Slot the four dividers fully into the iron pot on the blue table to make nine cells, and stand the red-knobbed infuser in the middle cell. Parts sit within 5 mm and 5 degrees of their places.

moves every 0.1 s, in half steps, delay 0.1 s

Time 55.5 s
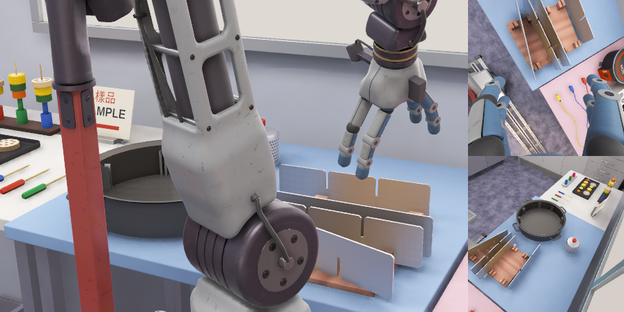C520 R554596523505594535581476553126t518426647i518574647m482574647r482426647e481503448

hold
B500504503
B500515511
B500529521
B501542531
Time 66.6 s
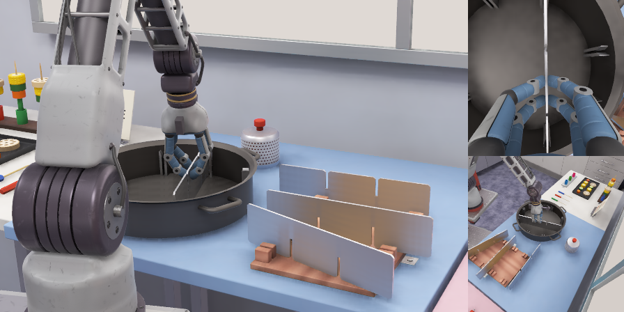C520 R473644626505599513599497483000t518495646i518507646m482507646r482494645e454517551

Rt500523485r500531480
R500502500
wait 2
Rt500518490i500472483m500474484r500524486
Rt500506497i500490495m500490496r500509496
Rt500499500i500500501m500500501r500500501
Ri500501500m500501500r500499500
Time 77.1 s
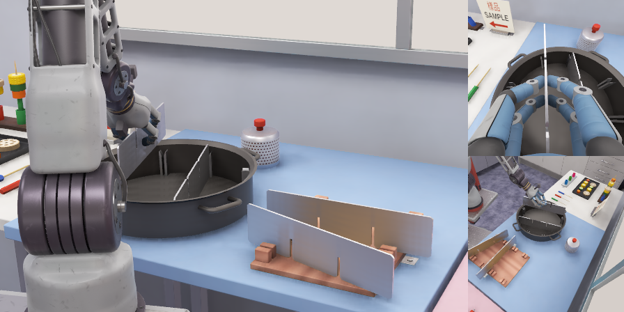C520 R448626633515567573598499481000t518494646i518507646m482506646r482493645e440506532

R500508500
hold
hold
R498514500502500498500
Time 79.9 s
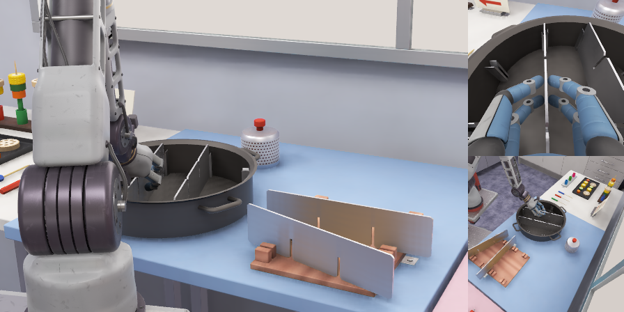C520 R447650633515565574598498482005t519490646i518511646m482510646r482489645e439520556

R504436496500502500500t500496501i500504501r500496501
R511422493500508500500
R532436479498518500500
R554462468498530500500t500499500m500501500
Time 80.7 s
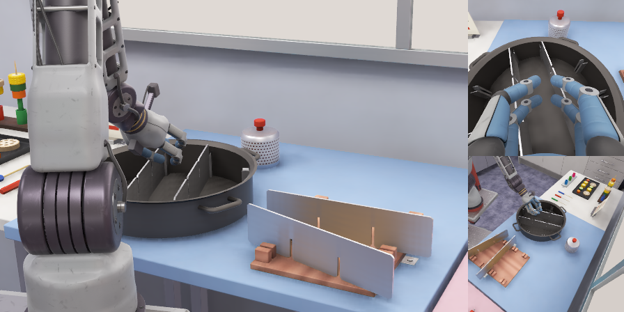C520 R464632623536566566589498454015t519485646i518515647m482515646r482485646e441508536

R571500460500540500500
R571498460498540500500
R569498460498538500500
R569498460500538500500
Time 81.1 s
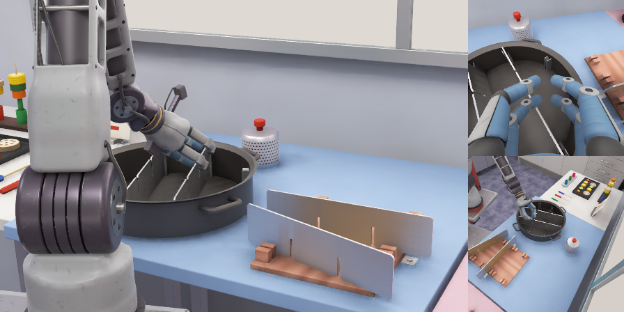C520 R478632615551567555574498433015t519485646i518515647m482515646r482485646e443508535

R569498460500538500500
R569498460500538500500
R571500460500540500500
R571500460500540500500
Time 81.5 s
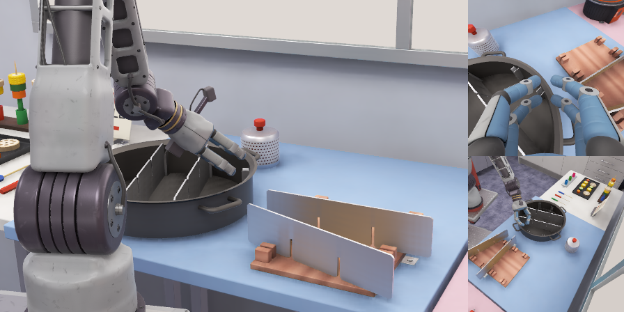C520 R495632605565567536549499413015t519485646i518515647m482515646r482485646e447508535

R569498460498538500500
R569496460500538500500
R571498460500538500500
R571498460500538500500
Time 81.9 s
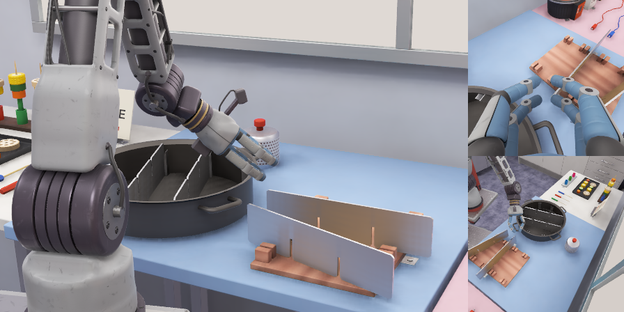C520 R511631596572567516522499402015t519485646i518515647m482515646r482485646e452509536

R571498462500538502500
R571498460500538500500
R571498460500538500500
R571498460500538500500
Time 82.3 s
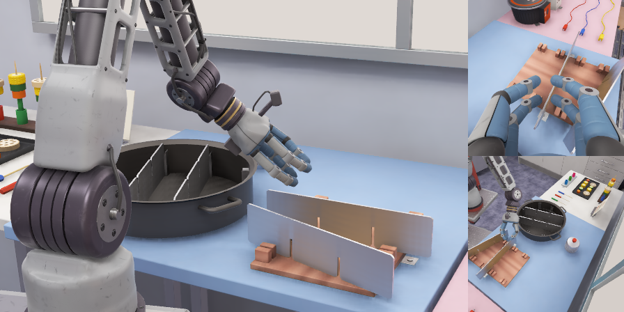C520 R527631586573568495494499400015t519485646i518515647m482515646r482485646e459511538

R571498462500538500500
R571500462500538500500
R567502463500534500500
R560508467500530500500
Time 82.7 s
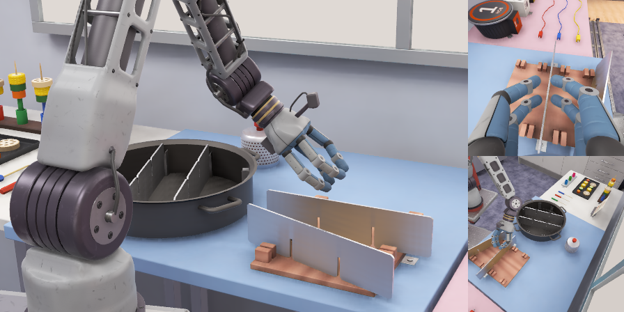C520 R542631577568569475466500406015t519485646i518515647m482515646r482485646e467514541

R542516479500522500500
R525522488500514500500
R510518493
R502510500
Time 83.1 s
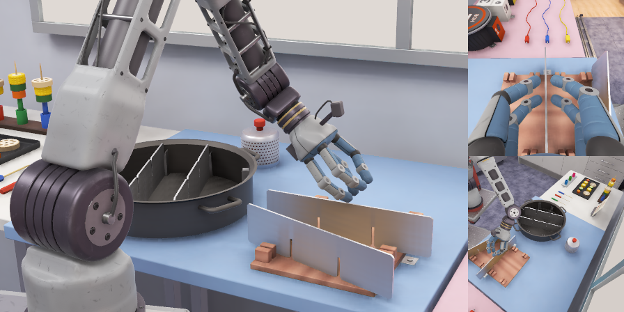C520 R550634573564569465452499412015t519485646i518515647m482515646r482485646e475518544

hold
hold
hold
R500516500
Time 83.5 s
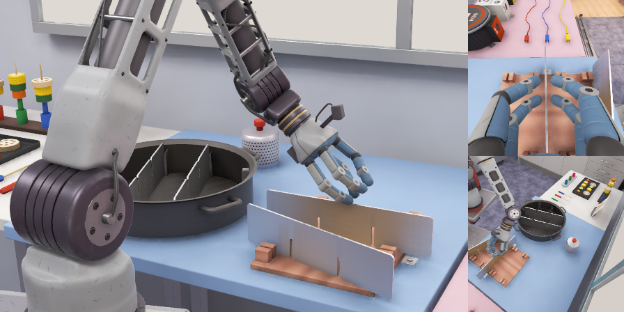C520 R550635573564569465453500412015t519485646i518515647m482515646r482485646e476519544

R500534500
R500546500500500498500
R500546500t500501500i500498500m500499500r500501500
R500542502t500505500i500495500m500495500r500504500
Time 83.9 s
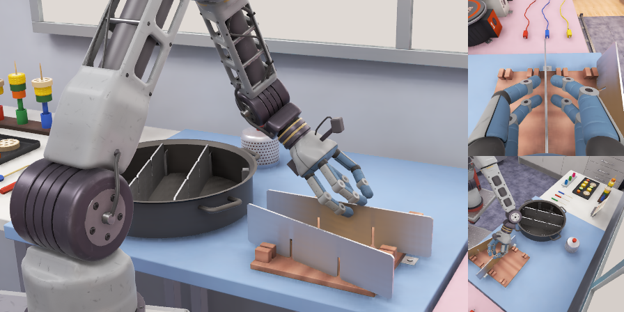C520 R550643573564568465453500412015t519485646i518515647m482515646r482485646e478522548

R500530500i500495500
R500516500t500505500i500494500m500495500r500504500
Rt500505500i500494500m500495500r500504500
Rt500505500i500494500m500495500r500504500
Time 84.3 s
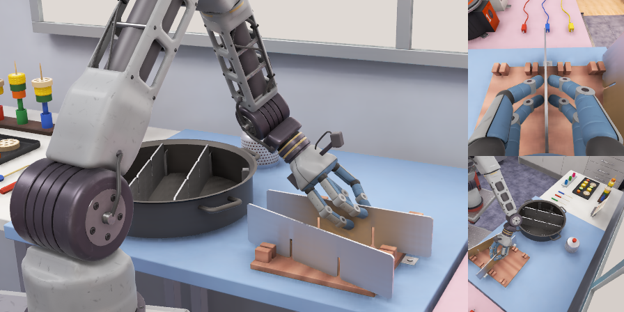C520 R550648573564568465453500412003t519490646i518510647m482511647r482489646e480526552

Rt500502500i500498499m500495500r500504500
Rt500499500i500499499m500499500r500504500
Rt500506497i500490496m500492496r500507497
R500496500t500516492i500476488m500479488r500520489
R500480500t500525486i500466478m500467479r500531480
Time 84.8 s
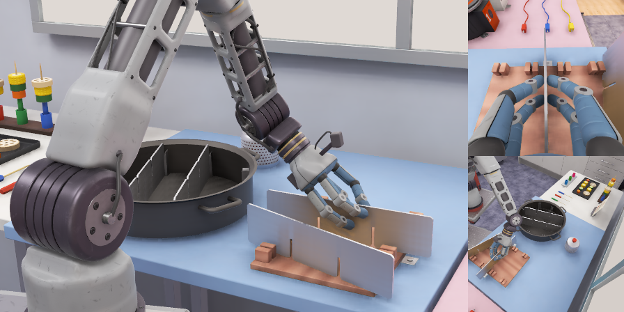C520 R550648573564568465453500412001t519491647i518508647m482508647r482492647e480526552

R500460500t500526485i500465476m500466477r500533478
R496436504i500465476
R489418511500498500500
R470416524500496500500
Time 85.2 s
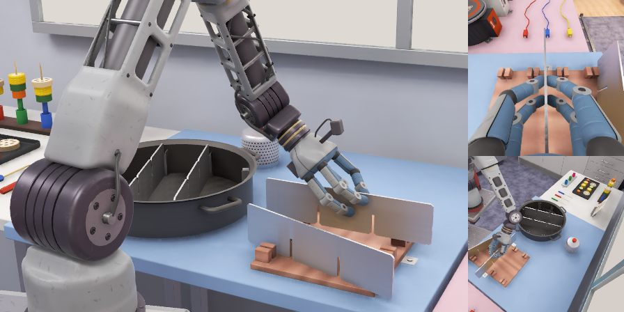C520 R550640573564568465453500412000t519494646i518506646m482506646r482493646e477521547

R453428540500494500500
R438448553500494500500
R429464562500494500500
R423478566500492502500
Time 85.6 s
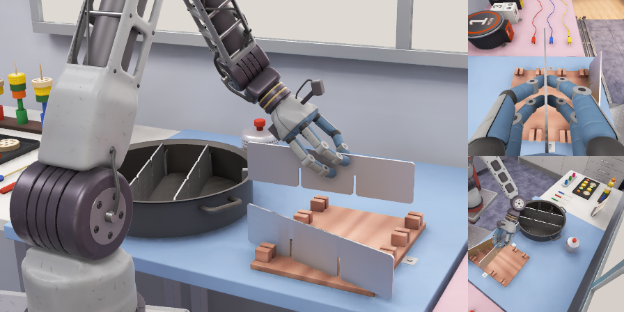C520 R541625581566568468456500410000t519494646i518506646m482506646r482493646e467515542

R421486568500490502500
R421492570500490500500
R419496571500492500500
R419496569500492500500
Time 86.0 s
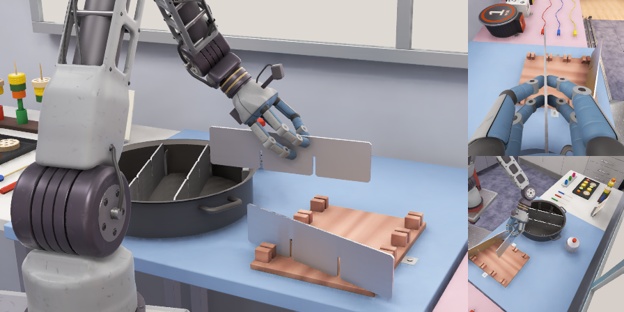C520 R524621596568568473463500407000t519494646i518506646m482506646r482493646e458515546

R419496571500490500500
R419496571500490500500
R419498571500492502500
R419498569500492502500
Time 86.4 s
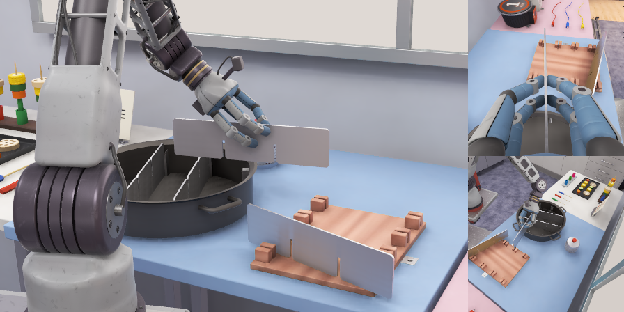C520 R506620612570568477469500405000t519494646i518506646m482506646r482493646e450518553

R419496569500490500500
R419496569502490500500
R423498568502492500500
R427502564500492502500
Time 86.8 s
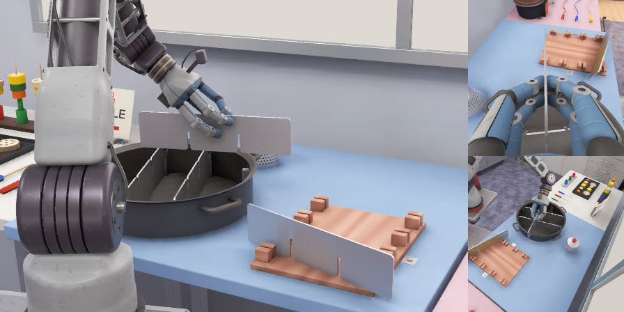C520 R488620627571568482475500403000t519494646i518506646m482506646r482493646e442523560

R429508562500492502500
R434516555500492500500
R443526547500492500500
R466530531
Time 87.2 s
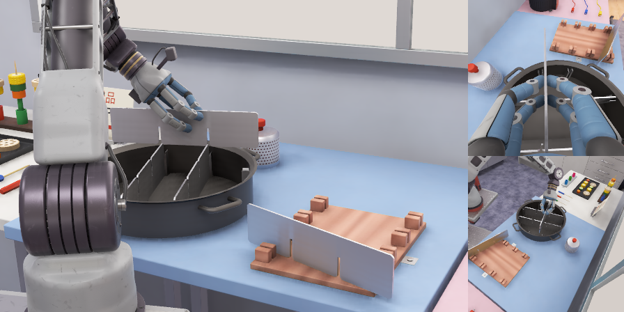C520 R473621640572568486481500402000t519494646i518506646m482506646r482493646e435530568

R485528515
R496520504
R498508500
hold
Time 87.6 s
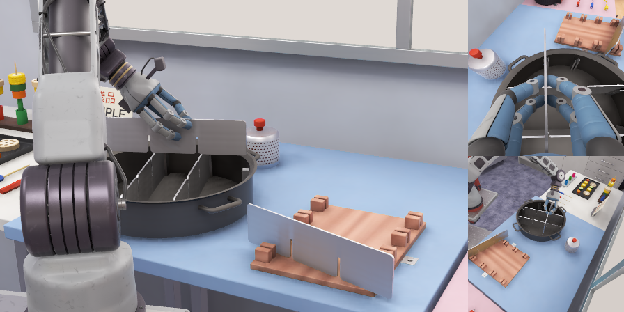C520 R468627645572568487483500401000t519494646i518506646m482506646r482493646e432534572

hold
hold
R502514498
R502528498i500465477m500467479r500533478
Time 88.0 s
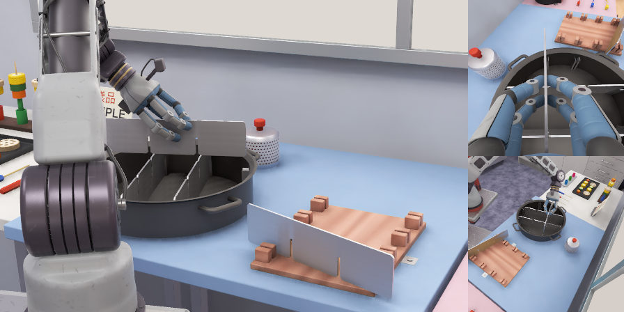C520 R468628645572568488483500401000t519494646i518506646m482506646r482493646e432534572

R502538498498500500500
R500544500
R500554500
R500558500
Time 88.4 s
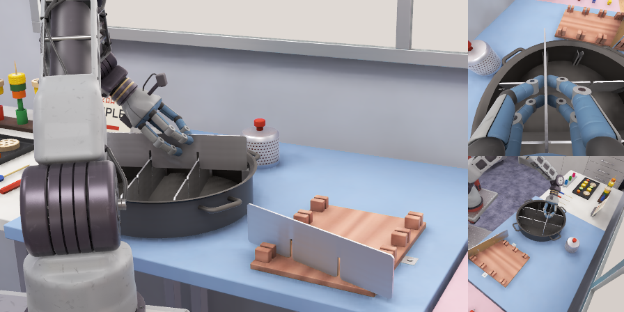C520 R468637644572568487483499401000t519494646i518506646m482506646r482493646e432538575

R500552500
R500544500
R500532500
R500524500
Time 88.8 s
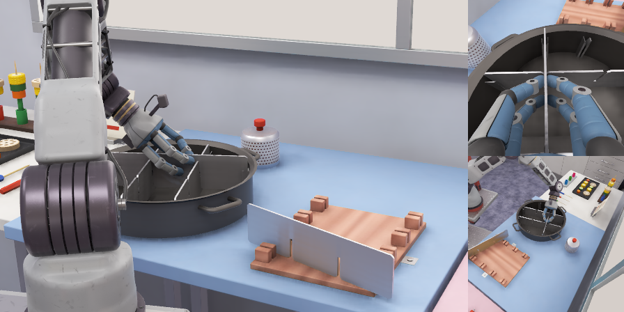C520 R468648644572568487483499401000t519494646i518506646m482506646r482493646e431544580

R500512500
hold
hold
R500502498500500500500t500522487i500468480m500470481r500530480
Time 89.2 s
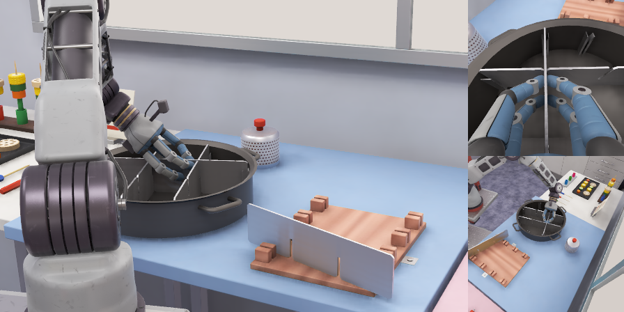C520 R468650644572568487483499401000t519494646i518506646m482506646r482493646e431545581

Rt500511495i500484493m500485493r500515493
R500502500t500499500i500499500m500500501r500501500
Ri500501500m500501500r500499500
hold
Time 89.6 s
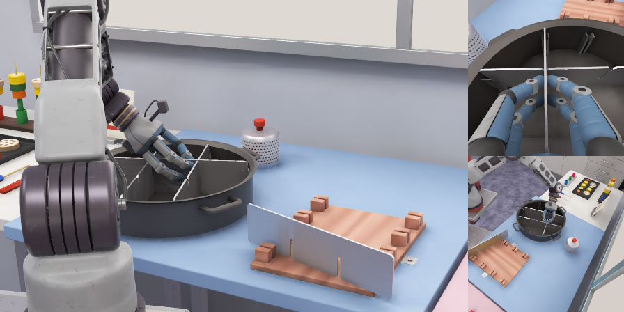C520 R468650644572568487483499401000t519492647i518508647m482508647r482492646e431545581

Rt500500499i500500499m500500499r500500499
Rt500499499i500501499m500501499r500499499
Rt500497499i500503499m500503499r500497499
Rt500497500r500497500
Rm500502500
Rt500498501i500503501m500502501r500498501
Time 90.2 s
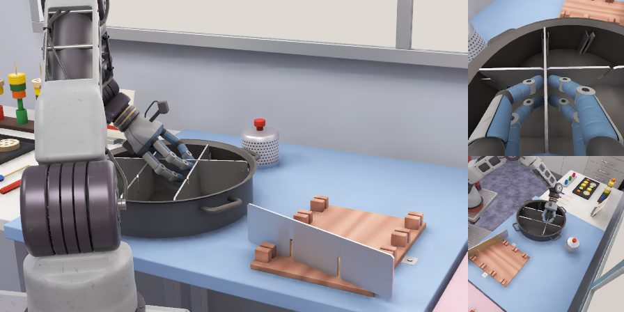C520 R468650644572568487483499401006t519489646i518511646m482511646r482489645e431545581

R500486500t500496501i500504501m500504501r500497501
R500466500r500497501
R504444494
R509426487500502500500r500498500
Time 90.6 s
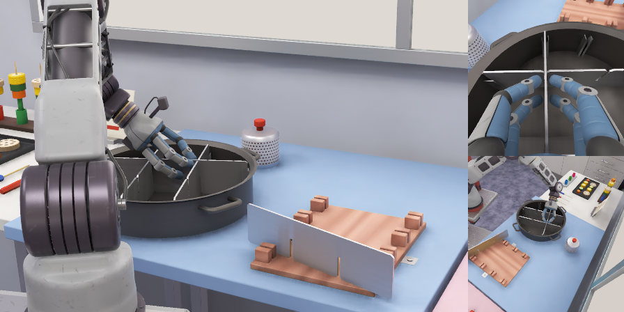C520 R468647644572568487483499401013t519485647i518514647m482514647r482486646e431544580

R525432464500508500500m500501500
R543456436500512500500
R554476418500514500500
R557484413500516500500
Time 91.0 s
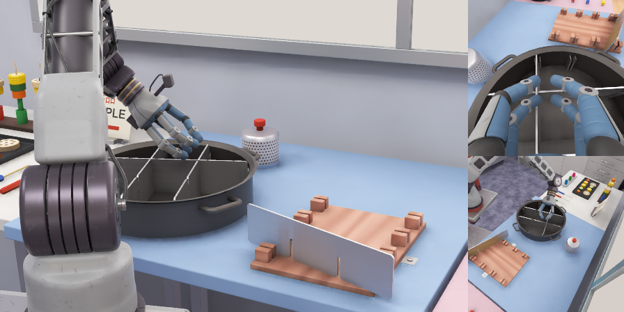C520 R473634636571568484478499402015t519484647i518515647m482515647r482485646e435533571

R559490413500518500500
R561492411500518500500
R561492409500518500500
R561492409500518500500
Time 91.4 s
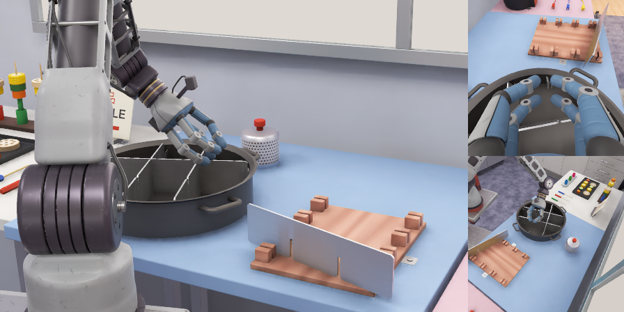C520 R486631617569568476466500406015t519484647i518515647m482516647r482484646e442524562

R561494409500516500500
R561494409498516500500
R559494411498518502500
R561492411500518500500
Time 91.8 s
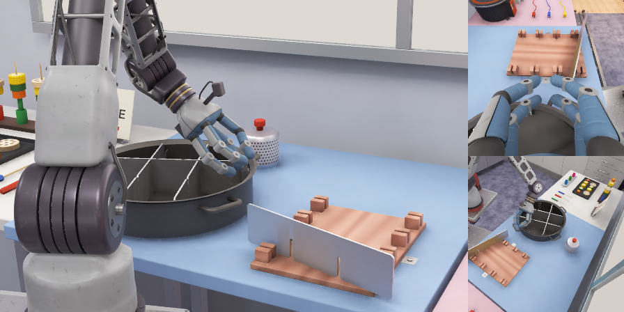C520 R499630597565569467455500411015t519484647i518515647m482516647r482484646e449518553

R561492409500518500500
R561494409500516500500
R561494411500516500500
R559496411500516500500
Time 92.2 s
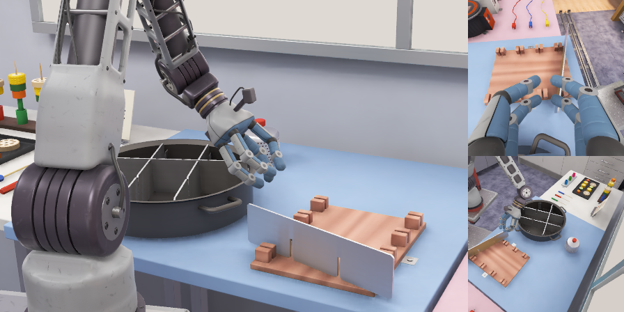C520 R513628577560569459444500417015t519484647i518515647m482516647r482484646e457513543

R558498415500516500500
R554502420500516500500
R550510426500514500500
R547520432500512500500
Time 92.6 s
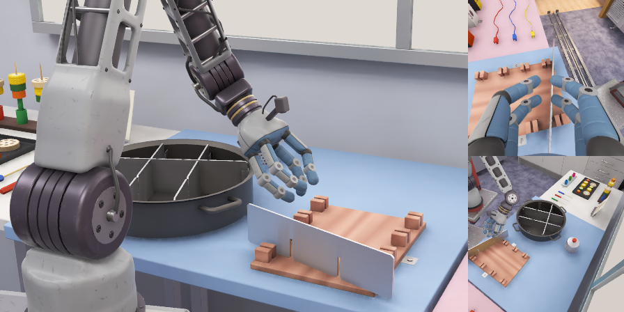C520 R525628558554570453434500425015t519484647i518515647m482516647r482484646e463510535

R534526451500508498500
R516532475498506498500
R505524492498502500500
R502512498
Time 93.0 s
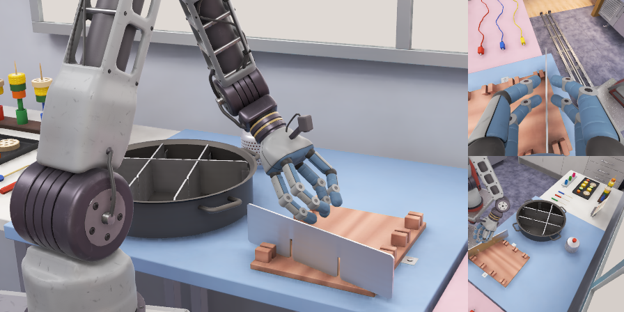C520 R532633547551569449429500429015t519484647i518515647m482516647r482484646e469512535

hold
R500502502
hold
hold
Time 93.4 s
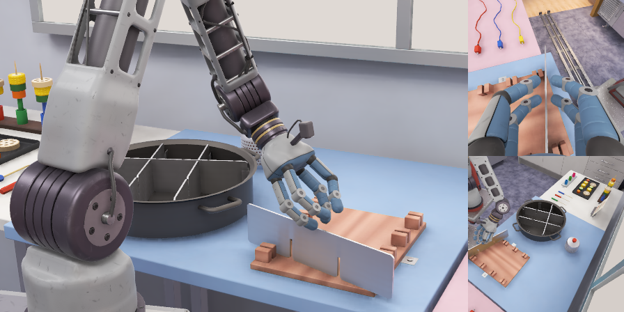C520 R532635546551569449429500429015t519484647i518515647m482516647r482484646e470513536

R500516500
R500534502
R500544502
R500546500t500503500i500497500m500498500r500501500
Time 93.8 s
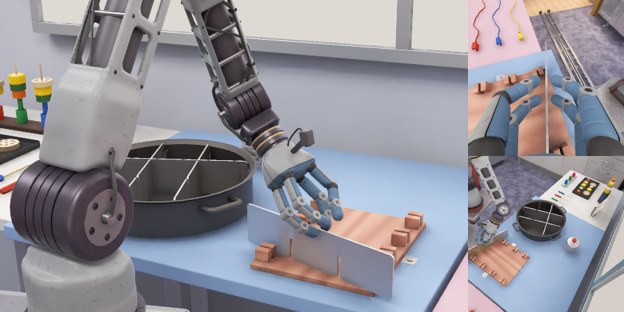C520 R532640547551569449429499429015t519484647i518515647m482516647r482484646e472514538

R500540500t500506500i500494500m500495500r500505500
R500530500m500495500
R500516500t500506500i500494500m500495500r500505500
Rt500506500i500494500m500495500r500505500
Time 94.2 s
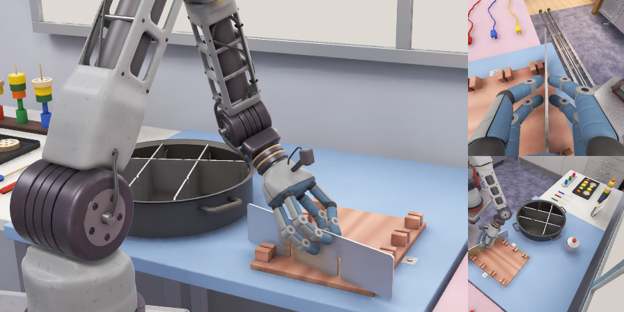C520 R533647547551569449429499429004t519490647i518510647m482511647r482488647e476519544

Rt500505500i500494500m500495500r500505500
Rt500500499i500499499m500494500r500505500
Rt500506497i500491496m500493497r500506498
R500500498t500517492i500477488m500480489r500519490
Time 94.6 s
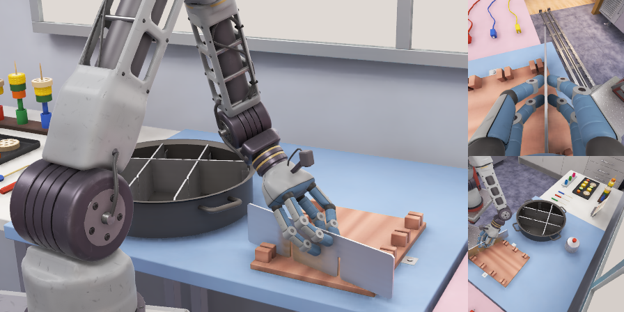C520 R532648547551569449429500429001t519491647i518508648m482508648r482492647e476519544

R500496498t500525486i500466479m500469479r500530480
R500480500t500527483i500463474m500466476r500534476
R498458502t500526484r500533477
R492434507m500467477
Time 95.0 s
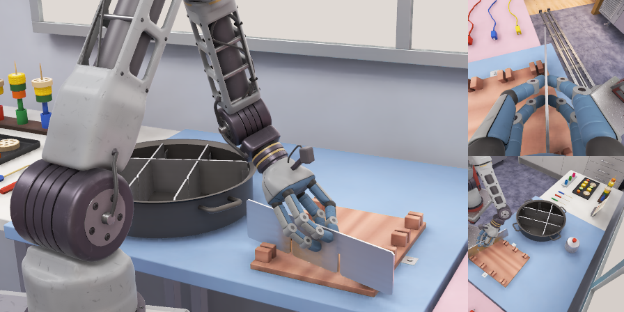C520 R532645547550569449429499429000t519494646i518507647m482506646r482494646e476518543

R483418515500496500500i500463475r500532478
R467422535502492500500
R448436552502488500500
R437454565500484500500
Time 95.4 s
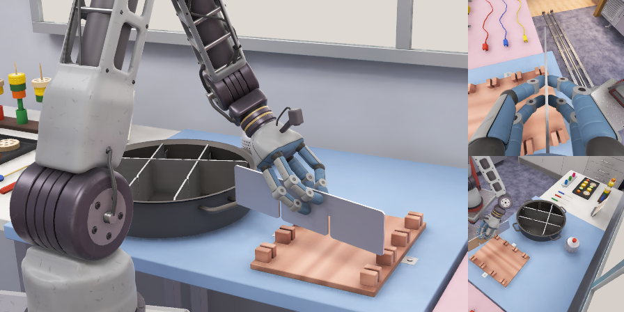C520 R527629552553570452432500427000t519494646i518507647m482506646r482494646e466510534

R431466570500482500500
R427476572500482500500
R426480574500482500500
R426488576500482500500
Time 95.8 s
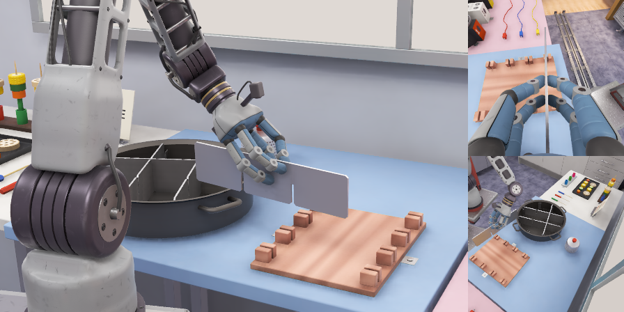C520 R512622568559570459443501418000t519494646i518507647m482506646r482494646e455508533

R424492576500480500500
R424494576500480500500
R424494576500482502500
R426498576500482502500
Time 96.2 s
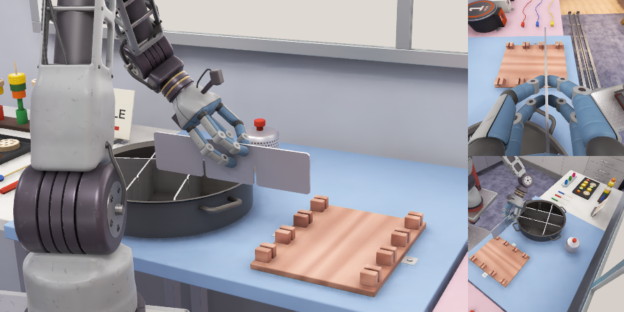C520 R495620584565569468455501411000t519494646i518507647m482506646r482494646e447509537

R428498574502480500500
R429500570502482500500
R431502570502482502500
R433504567500482502500
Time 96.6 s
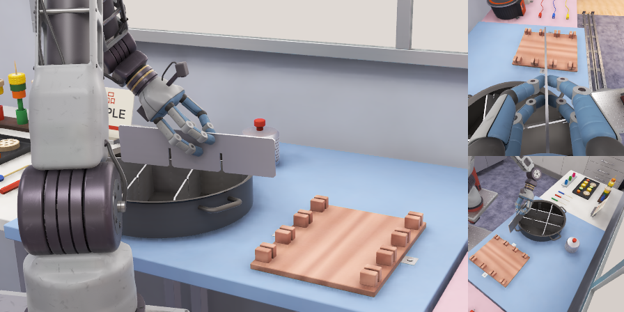C520 R480620601568569478468501405000t519494646i518507647m482506646r482494646e440512544

R437506563500484500500
R440514559500486500500
R448520554502486500500
R465524537502490500500
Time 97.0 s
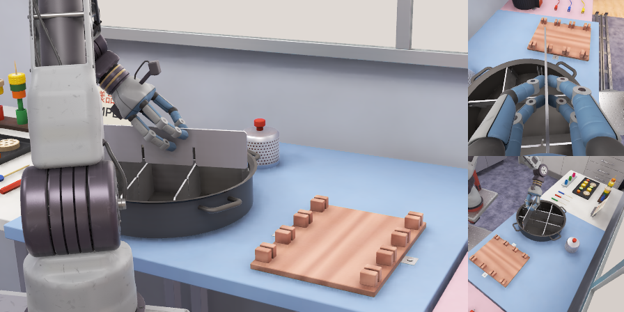C520 R466622615571569486479501402000t519494646i518507647m482506646r482494646e433516551

R481526518
R492520507500498502500
R498510502
hold
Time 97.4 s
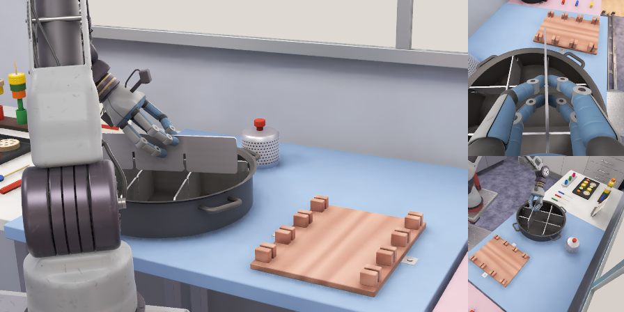C520 R462627619571570488483501401000t519494646i518507647m482506646r482494646e430520556

hold
hold
R502506500498500500500
R504514500494500498500
R502524502494500498500
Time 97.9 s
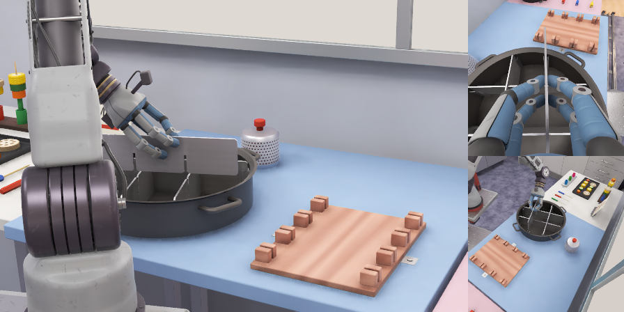C520 R463628618571569488483500401000t519494646i518507647m482506646r482494646e430520556

R500532500496500500500
R500540500
R500546500498500500500
R500550500
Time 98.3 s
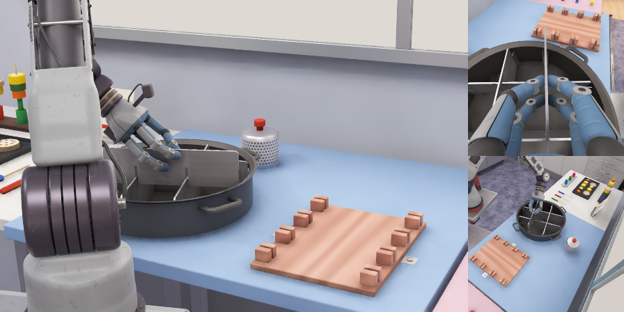C520 R463636619571569486483497402000t519494646i518507647m482506646r482494646e430524561

R500552500
R500546500
R500538500
R500528500
